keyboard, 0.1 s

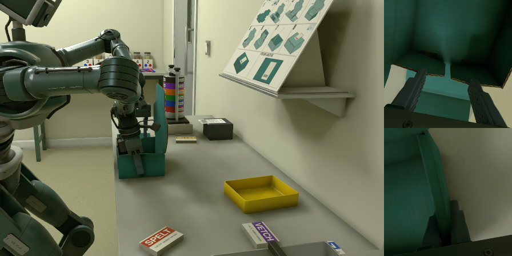R -161 435 1101, 21 98 4, 24 -1 -97, 8. L -208 382 1329, 0 100 0, -97 0 -24, 59. Base. Camera 464, 1 26 97, 100 -2 0

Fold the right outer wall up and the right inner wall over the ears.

R> x4
